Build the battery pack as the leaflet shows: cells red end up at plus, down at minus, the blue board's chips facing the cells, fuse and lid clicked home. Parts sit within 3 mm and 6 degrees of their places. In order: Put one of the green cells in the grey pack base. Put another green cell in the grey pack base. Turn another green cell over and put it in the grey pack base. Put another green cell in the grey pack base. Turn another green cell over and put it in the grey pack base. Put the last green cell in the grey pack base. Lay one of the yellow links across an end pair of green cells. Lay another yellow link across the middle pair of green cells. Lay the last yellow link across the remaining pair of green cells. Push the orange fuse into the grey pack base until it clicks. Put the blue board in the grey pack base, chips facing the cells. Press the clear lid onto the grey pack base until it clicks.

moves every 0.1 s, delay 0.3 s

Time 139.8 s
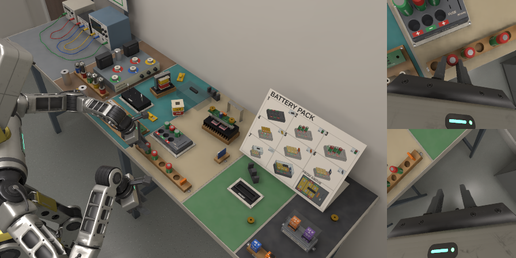C546 R459761415541591511526500403040e415745349 L452782504545589506512500401024e375754543

L536494524
L532501522
L524508516
L516512510
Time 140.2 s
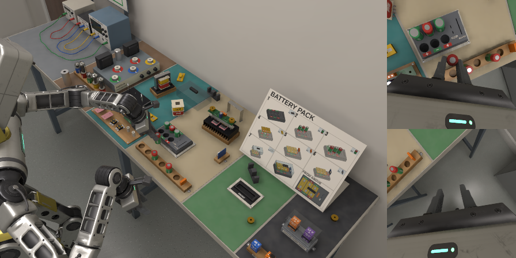C546 R459761415541591511526500403040e415745349 L464776511544590506512500401024e379748541

L507509504
L502503501500500499500
hold
hold
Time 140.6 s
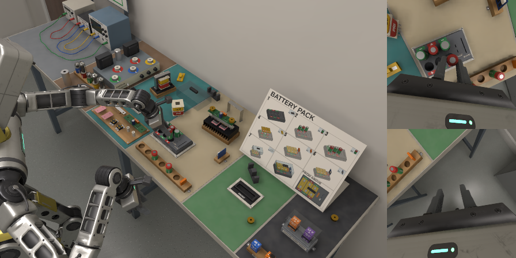C546 R459761415541591511526500403040e415745349 L475779518544589506512500401024e383745537

L500505500
L499511500
L499513500
L500512500
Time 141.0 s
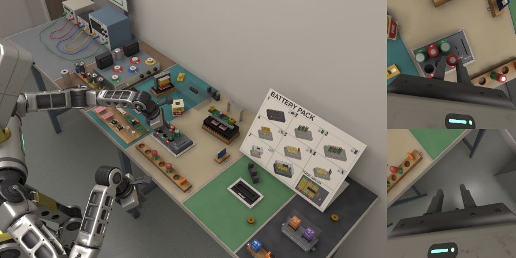C546 R459761415541591511526500403040e415745349 L475779518545589506512500401024e383745537

L500513500
L500512499
L500507500
hold
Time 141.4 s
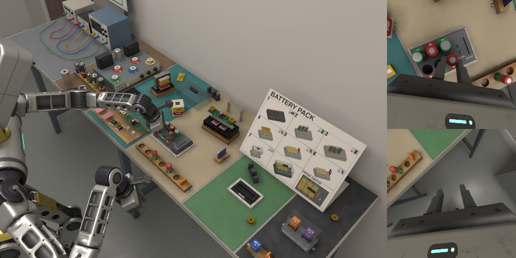C546 R459761415541591511526500403040e415745349 L475784518545589506512500401024e383748537

hold
R503503511500496500495 L500502500500500501520
R505505523500491500500 L500500500
R508507536500487500500 L501491500
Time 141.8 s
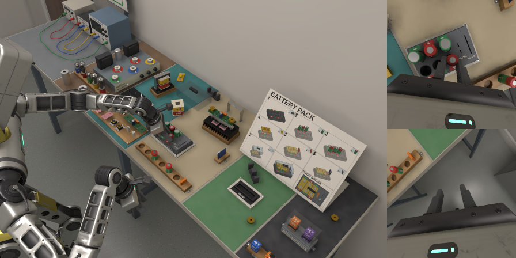C546 R459761415541591511526500403040e415745349 L475787518545589506512500401024e382749537

R510508544500485499500 L499480500499500499500
R511508548500483499500 L495473500496500498500
R510507549501482499500 L492472499492501497500e492500512
R510507550501483499500 L490473498488501495500
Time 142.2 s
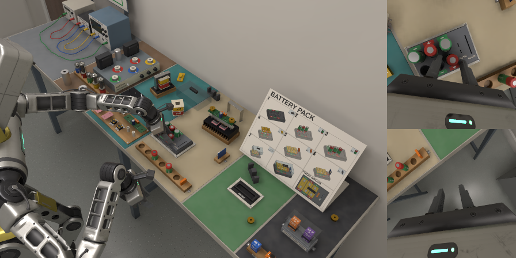C546 R461763424539591516537500407035e419748355 L475786518545589506512500401044e383748536

R510508549501483499500 L490476497485501493500
R510509548501483499500 L489477498483501493500
R510510546501483499500 L489477497483501493500
R509513543500483499500 L489476497483501493500
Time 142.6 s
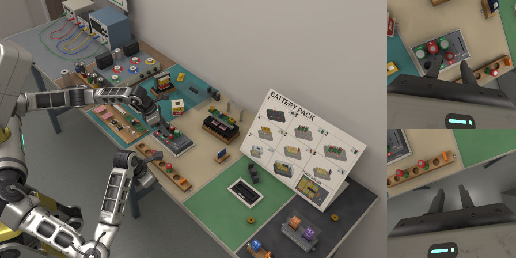C546 R466767445535590526559500419035e426751371 L472774517549587495511489401044e380748541

R508516539500485500500 L488476497483501493500
R506516530501490500500 L487476497484501493500
R504515520501495500500 L487475498484501493500
R503510509501498499500 L487474498483501493500
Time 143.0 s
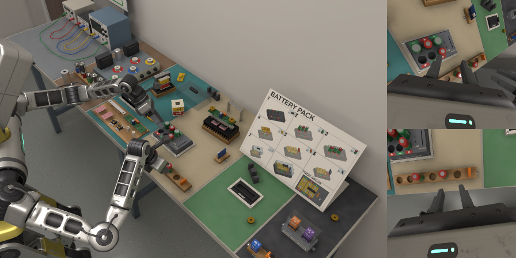C546 R471771465528590534578500437035e430752386 L467764516558577474507463407044e372751548

R501504503 L487475498483501493500
R500500500500500500500 L487475498484501493500
L487474498484501493500
L487474499483501493500
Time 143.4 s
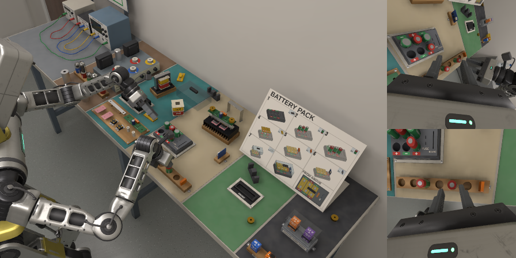C546 R473777475524590537584500445035e431753393 L462753516564562455501441419044e365756552

L488475499484501493500e490514497
L490479499487501494500
L492484499490501495500
L496491500494500497500
